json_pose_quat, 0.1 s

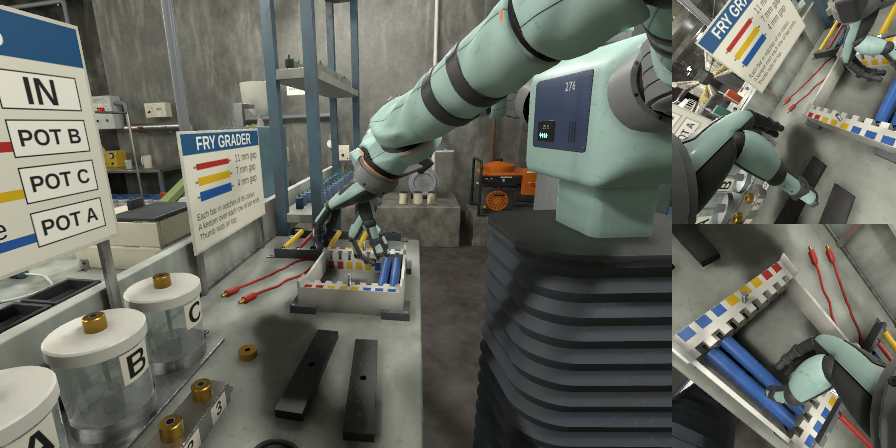R 416 -14 953, -55 10 -83, 82 -14 -56, 24, tips 12 21 105, 18 58 105, 3 57 105. L 473 186 1045, 0 -1 -100, -88 48 0, 81, tips 13 10 103, 18 -89 104, 3 -90 105. Base. Camera 460 731 1229, 6 -96 -26, -100 -5 -4
{"right": {"position": [0.416, -0.014, 0.953], "rotation": [0.225, -0.732, -0.615, 0.186], "gripper": 0.024, "thumb": [0.012, 0.021, 0.105], "index": [0.018, 0.058, 0.105], "middle": [0.003, 0.057, 0.105]}, "left": {"position": [0.473, 0.186, 1.045], "rotation": [0.002, 0.508, -0.861, 0.002], "gripper": 0.081, "thumb": [0.013, 0.010, 0.103], "index": [0.018, -0.089, 0.104], "middle": [0.003, -0.090, 0.105]}, "base": [0.000, 0.000, 0.000]}

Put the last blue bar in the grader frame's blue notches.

{"right": {"position": [0.427, -0.037, 0.981], "rotation": [0.200, -0.739, -0.620, 0.169], "thumb": [0.013, 0.021, 0.105]}, "left": {"rotation": [0.001, 0.508, -0.861, 0.002]}}
